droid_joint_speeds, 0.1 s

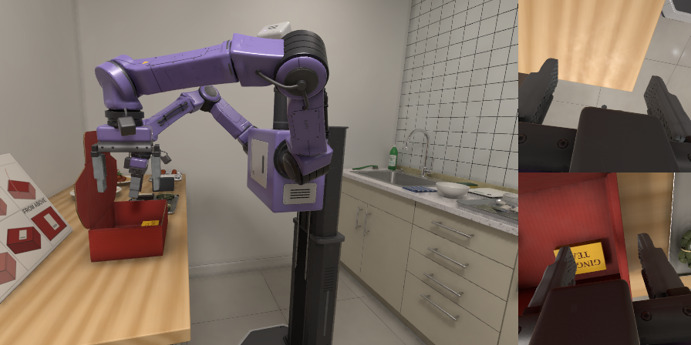R joints 138 16 38 97 -34 -66 69, 541 -114 133, 18 -4 -98, -1 -100 4, 67. L joints 157 41 28 98 -14 -95 -35, 491 280 244, 0 -9 -100, -100 -1 0, 94. Torso joints 708. Base. Camera 387 890 379, -28 -94 -18, -96 28 3

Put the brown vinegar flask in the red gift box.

[0.12, 0.57, -0.18, 0.04, 0.06, -0.34, -0.36, 0.28, 0.00, 0.00, 0.00, 0.00, 0.00, 0.00, 0.00, 0.00, -0.001, 0.000, 0.000, 0.00]
